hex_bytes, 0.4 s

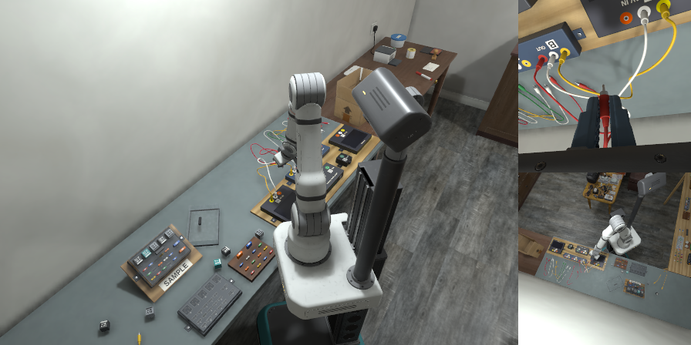R 63 1061 1198, -16 87 46, -82 14 -55, 10. Base. Camera 1279, -3 68 73, 100 4 0

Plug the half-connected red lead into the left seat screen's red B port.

A2A87DA6F59A7155AFFF0800800800
